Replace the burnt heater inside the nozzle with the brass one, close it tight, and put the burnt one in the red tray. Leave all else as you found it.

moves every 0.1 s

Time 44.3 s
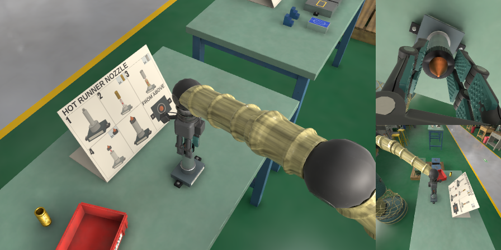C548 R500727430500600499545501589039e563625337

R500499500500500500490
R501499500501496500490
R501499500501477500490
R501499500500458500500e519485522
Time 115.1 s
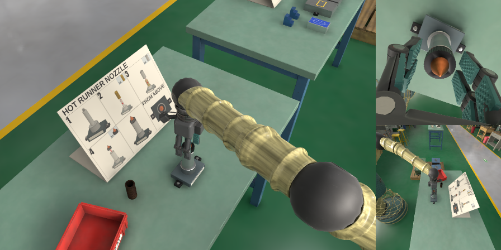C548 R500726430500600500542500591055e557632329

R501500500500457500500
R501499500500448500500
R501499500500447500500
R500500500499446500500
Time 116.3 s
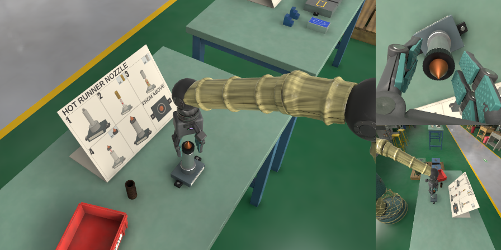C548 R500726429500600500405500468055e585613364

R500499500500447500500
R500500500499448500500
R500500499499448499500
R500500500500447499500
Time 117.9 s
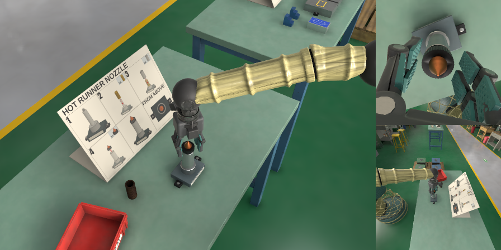C548 R500726429500600500592500540055e615634419

R500500499499447499500
R500499499499447499500
R500500499500451500500
R500500499500469500500
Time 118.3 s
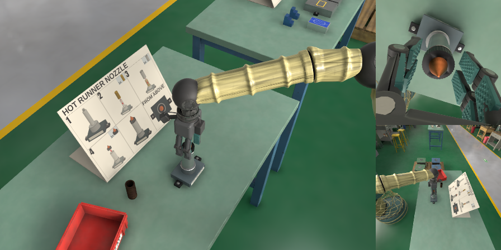C548 R500726429500600500537500593055e618642426

hold
hold
hold
hold
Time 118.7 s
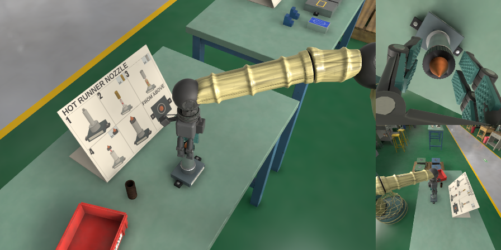C548 R500726429500600500528500596055e618643427

hold
R500499499500500500460
R500499499500500500460
R500500499500500500460
R500500499500500500490
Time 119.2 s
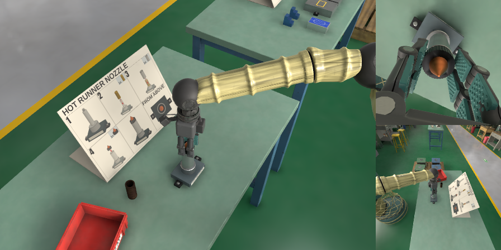C548 R500726429500600500528500596040e618643427

R500500499500512500490e500499499
R500500499500533501490
R500500499500548501500
R500500500500553500500
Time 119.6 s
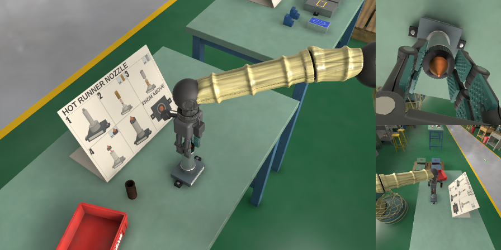C548 R500726429500600500565500576040e617639424

R500500500500553500500
R500500500501554501500e493480479
R500500500501554501500
R500500500501554500500
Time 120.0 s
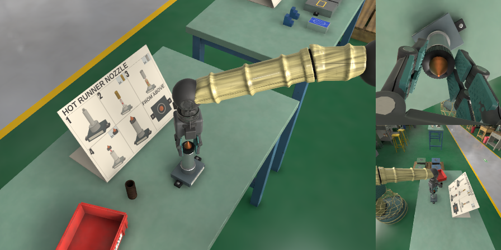C548 R500726429500600500600500505040e613630415

R501500500501553500500
R501500500501554500500
R501500500501554500500
R501500500501553500500
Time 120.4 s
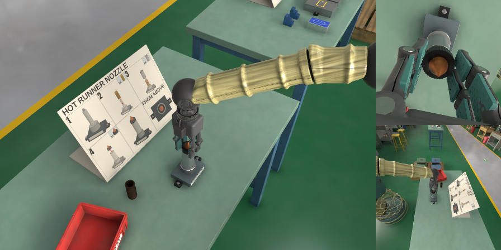C548 R500726429500600499572500431040e608622402

R502500500501553500500e485484469
R502500500501554500500
R502500500501553499500
R502500499501553499500
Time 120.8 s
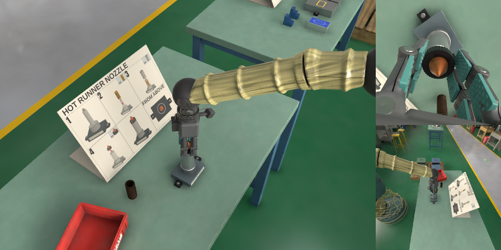C548 R500726429499600499501499400040e601616389

R502500499501554499500
R502500499501553499500
R503500498501553499500
R502500498500553499500
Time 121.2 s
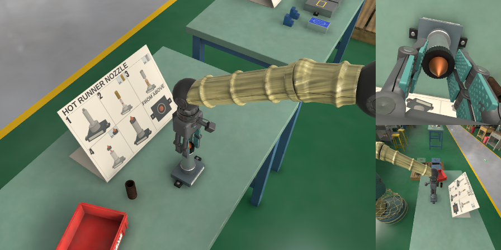C548 R500726430499600500428499431040e591613373

R502500498500553499500
R502500498500553499500
R502500498500553499500
R502500497500553499500
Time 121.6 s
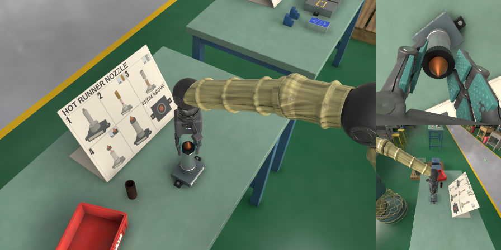C548 R500726430499600500400499503040e581614358

R502500497500554499500
R501500497500553499500
R501500497500553499500
R501500497500553499500
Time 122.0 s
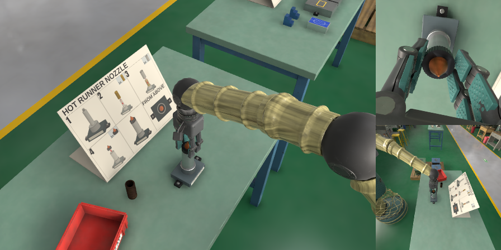C548 R500727430499600500434500575040e570620344

R501500497500554499500
R500500497500553499500
R500500497501553499500
R500500497501553500500
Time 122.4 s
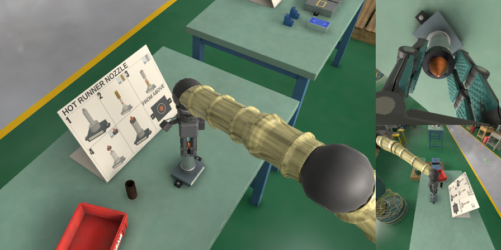C548 R500727430500600500508500600040e560628333

R500500497500542500500
R500500498500520499500
R500500498500505499500
hold
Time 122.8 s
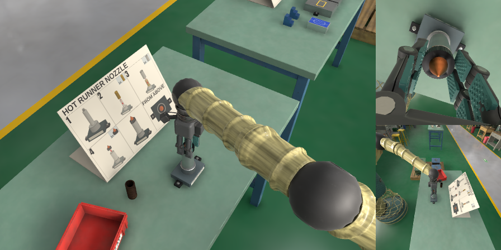C548 R500727430500600500545500589040e556632330

hold
R500500498500498500515
R500499498500493500500
R500499498500475500500
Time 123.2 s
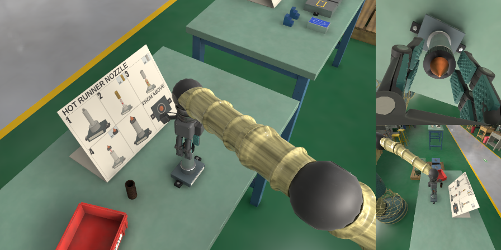C548 R500726430500600500541500591056e557631330

R500500500500457500500
R501500501500449500500
R500499500500446500500
R500499499500447499500
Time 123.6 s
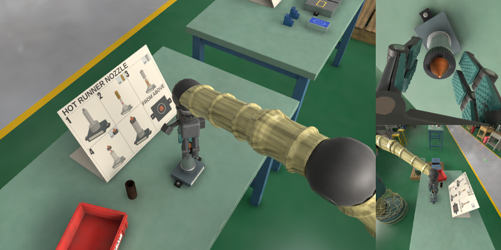C548 R500726430500600500471500596055e565623338

R500500500500447499500
R500500500500447500500
R500499500499447500500
R501499500499448500500
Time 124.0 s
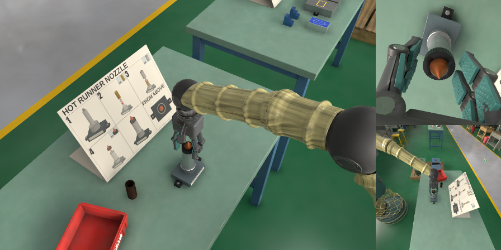C548 R500727430500600500411500545055e575617350

R500499500499447500500
R500500500500447500500
R500499500500447500500
R500500499500447500500
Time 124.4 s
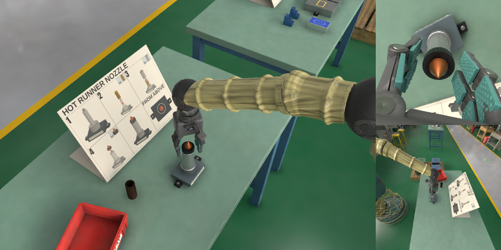C548 R500726430500600500405500467055e585613364

R500499500499447500500
R500500500499447499500
R500500500500448499500
R500499499500447500500
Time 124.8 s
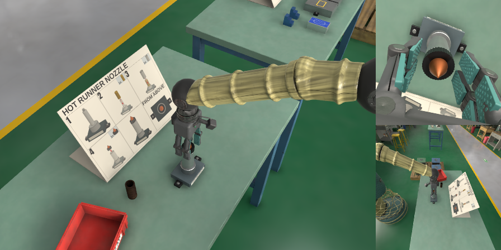C548 R500727430501600500458500409055e595614379

R500499499499447500500
R500500500499447500500
R500501500500448500500
R500500500500448500500
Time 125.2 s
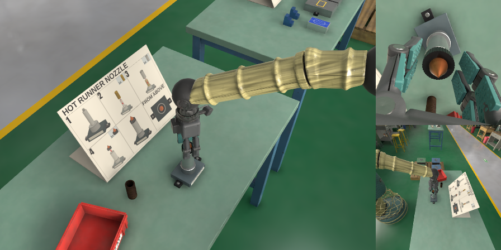C548 R500726430500600500536500407055e604618394

R500499499500447499500
R500500500500447499500
R500501500499447500500
R500500499499447500500e514522532
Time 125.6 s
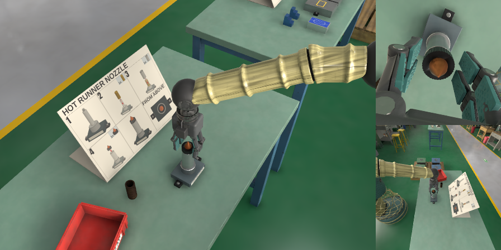C548 R500726429500600500592500462055e610625408

R500499499500447500500
R500499499500447499500
R500500499500447499500
R500500500500447499500
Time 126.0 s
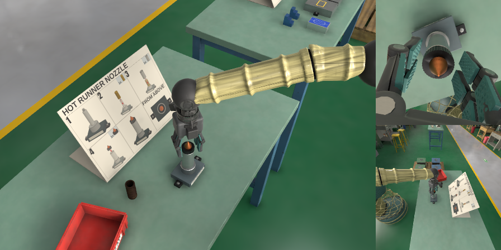C548 R500726429500600500592500540055e615634419

R500500500499447500500e507522522
R500500499499447500500
R500500499500451499500
R499499499500469499500
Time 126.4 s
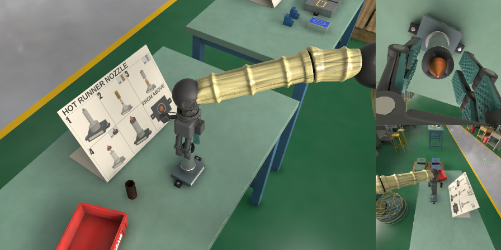C548 R500726430500600500537500593055e617642427

hold
R500500499
hold
R500499499500500501460
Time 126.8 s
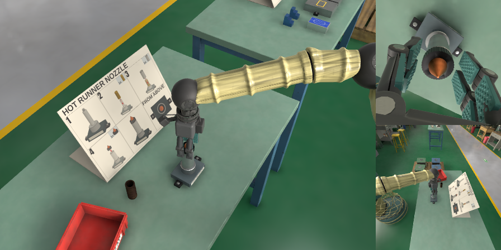C548 R500726429500600500528500596055e617643427

R500499499500500501460
R501499499500500500460
R500500499500500499461
R500500499500504500500e499502501
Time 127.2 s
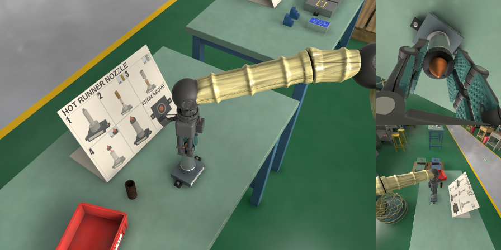C548 R500726429500600500528500596039e618643427

R500500499500522500500e499495496
R501500500500542500500
R500500499501552500500
R500500499501554500500
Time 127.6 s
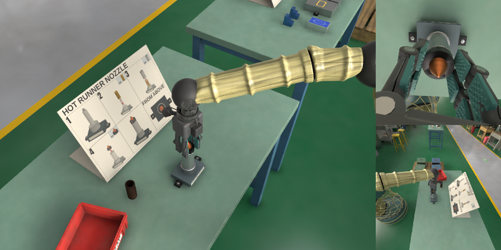C548 R500726429500600500579500561039e616638423

R500500499501553501500e494481480
R501500499501554501500
R501500499500554500500
R501500499500553500500
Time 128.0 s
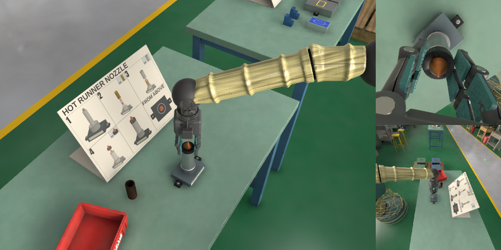C548 R500726429500600500599500485039e613630414

R500500499501553500500
R500500499501553500500
R500500499501553500500
R501500499501553500500
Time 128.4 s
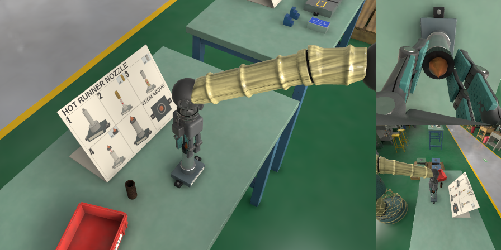C548 R500726430500600499558499419039e607621401

R501500499501553500500e485485468
R501500499501553500500
R501500499501553500500
R500500499501553500500
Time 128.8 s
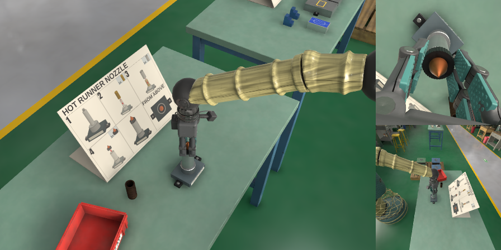C548 R500726430500600499482499402039e600616387

R501500499501554500500
R501500499501554499500
R501500499501553499500
R501500499501553499500
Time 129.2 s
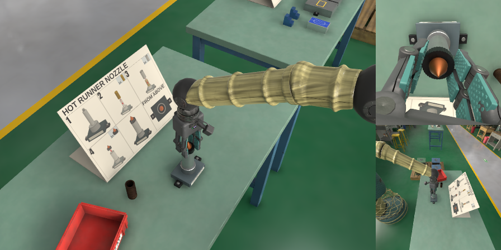C548 R500727430499600499416499446039e590613372

R501500499501554499500
R501500499501553499500
R501500499501553499500
R501500499501553499500
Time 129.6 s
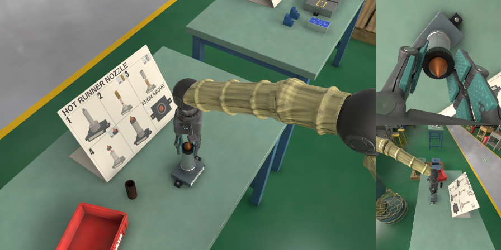C548 R500727430499600500403499523039e580615356

R501500498501553499500
R501500498501553499500
R501500498500553499500
R501500498500554499500
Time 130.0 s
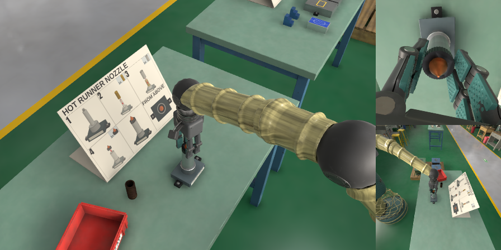C548 R500727430499600500450500586039e569621343

R502500498500554499500
R502500498500553499500
R502500498500553499500
R501500498500549499500
